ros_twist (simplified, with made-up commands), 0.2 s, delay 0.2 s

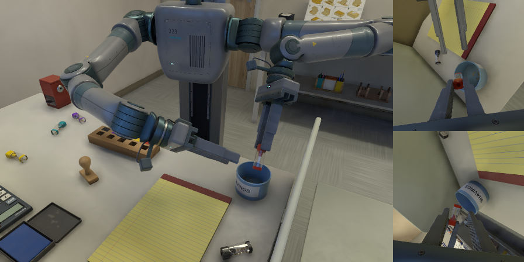R 606 279 117, -31 84 -44, -57 -53 -63, 42. L 543 354 130, 63 -6 -77, -69 -49 -53, 21. Base. Camera 1122 356 531, -80 -25 -54, -30 95 1

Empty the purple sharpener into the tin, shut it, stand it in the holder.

right_twist: {linear: {x: -0.026, y: -0.240, z: 0.029}, angular: {x: -0.03, y: -0.49, z: 0.46}}
right_gripper: {position: 0.042}
left_twist: {linear: {x: 0.001, y: -0.223, z: 0.055}, angular: {x: -0.07, y: 0.35, z: 0.46}}
left_gripper: {position: 0.000}
cmd_vel: {linear: {x: 0.000, y: 0.000}, angular: {z: 0.00}}
